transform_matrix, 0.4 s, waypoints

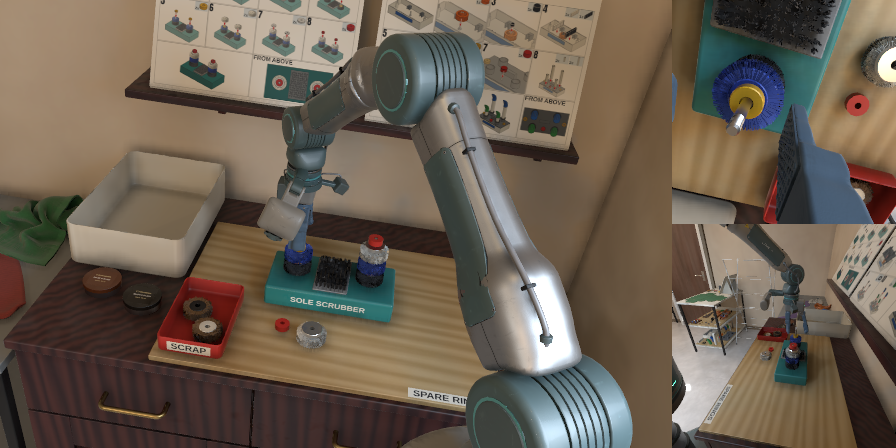R 610 282 153, 1 0 -100, -99 11 -1, 68. Camera -409 270 855, 84 -5 -54, 1 -99 11
matrix: -0.111 -0.994 0.010 0.610 -0.994 0.111 0.002 0.282 -0.003 -0.010 -1.000 0.153; gripper: 0.068

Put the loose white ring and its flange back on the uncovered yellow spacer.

matrix: -0.111 -0.994 0.007 0.584 -0.994 0.111 0.000 0.274 -0.001 -0.007 -1.000 0.202
